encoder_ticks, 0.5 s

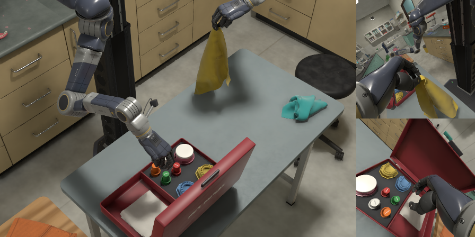R joints 69 44 -62 96 44 -77 -4, 516 -341 978, 0 0 -100, 99 14 0, 28, tips 15 25 124, 24 68 125, 6 68 125, -10 40 66, -22 39 59. L joints 48 81 -59 87 136 -104 -50, 363 141 1213, -30 -21 -93, 32 90 -31, 0, tips 18 -44 122, 24 -58 125, 6 -56 125, -10 -43 56, -22 -42 51. Torso joints 654. Base. Camera 1255 -1076 2353, -45 50 -74, 74 67 0
2832,2549,1344,3139,2553,1177,2008,28,15,25,124,24,68,125,6,68,125,-10,40,66,-22,39,59,2589,2968,1373,3034,3600,860,1478,0,18,-44,122,24,-58,125,6,-56,125,-10,-43,56,-22,-42,51,654,0,0,2048

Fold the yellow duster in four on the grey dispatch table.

2832,2549,1344,3139,2553,1177,2008,28,15,25,124,23,68,126,6,68,125,-10,40,66,-21,40,59,2589,2968,1373,3034,3600,860,1478,0,18,-58,116,22,-47,121,6,-48,121,-10,-44,56,-21,-41,52,654,0,0,2048
